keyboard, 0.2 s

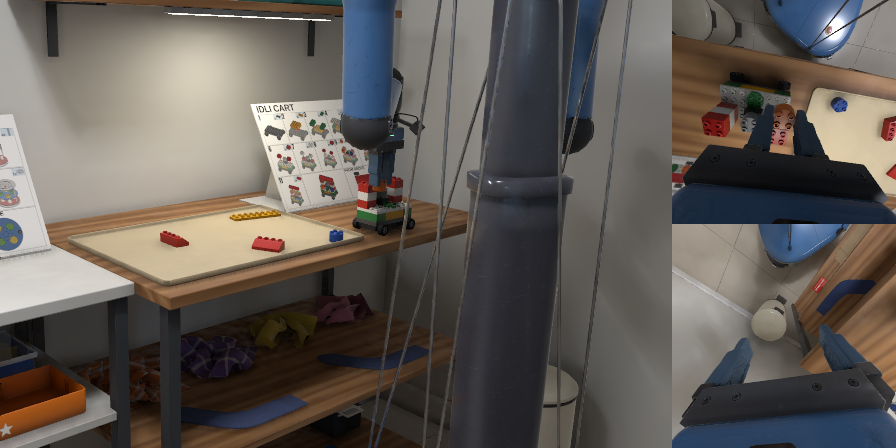R 457 352 1887, 0 100 0, -100 0 -1, 94. L 119 356 1833, 0 100 0, -71 0 -71, 30. Base. Camera 487, 1 25 97, 100 -4 0

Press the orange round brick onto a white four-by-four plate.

L> f20 x30
